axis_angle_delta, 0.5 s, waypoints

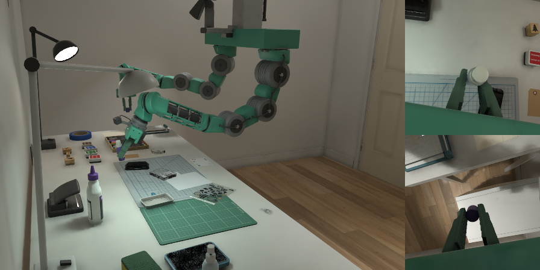R 470 -572 833, 0 22 -98, 100 0 0, 23. L 688 246 833, 51 -9 -86, -18 -98 -1, 23. Base. Camera 936 1583 1298, -39 -88 -27, -91 41 2

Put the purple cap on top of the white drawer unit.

right position: -1.5 -5.2 -10.5; rotation: -0.99 -0.13 -0.11 0.5; gripper: 1.4
left position: 4.9 1.0 -3.5; rotation: -0.04 -0.51 0.86 16.0; gripper: 1.4
